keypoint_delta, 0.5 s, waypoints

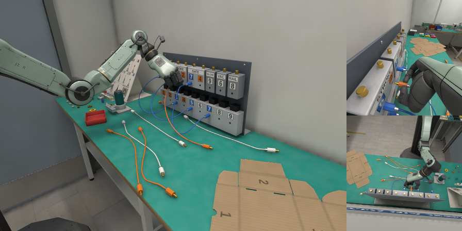R 6 266 948, 36 87 34, 52 12 -85, 2, tips 22 41 129, 25 69 130, 8 54 76, -14 52 68. Base. Camera 1194, -2 41 91, 100 5 0

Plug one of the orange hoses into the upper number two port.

R506499506503501496498500504t501507497i501493497m500500500r500500500 B500500500
